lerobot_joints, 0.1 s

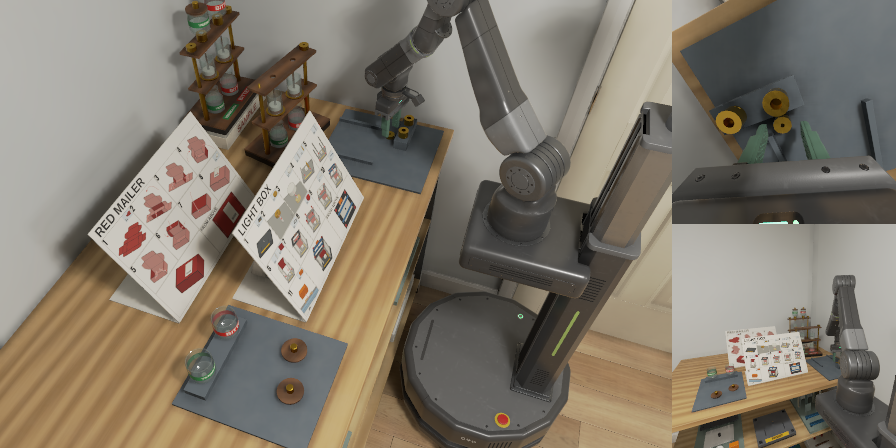R joints 26 48 92 0 40 -8, 464 -267 50, -1 0 -100, 30 95 0, 44. Torso joints 534. Base. Camera 162 1042 1165, 22 -61 -76, -94 -34 0
{"j1.pos": 25.5, "j2.pos": 47.6, "j3.pos": 92.2, "j4.pos": -0.5, "j5.pos": 40.3, "j6.pos": -7.6, "grip.pos": 40, "t1.pos": 534.4, "forward.pos": 0.0, "left.pos": 0.0, "turn_left.pos": 0.0}

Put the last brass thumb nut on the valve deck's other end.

{"j1.pos": 25.9, "j2.pos": 49.1, "j3.pos": 92.1, "j4.pos": 0.1, "j5.pos": 38.6, "j6.pos": -9.0, "grip.pos": 41, "t1.pos": 534.4, "forward.pos": 0.0, "left.pos": 0.0, "turn_left.pos": 0.0}
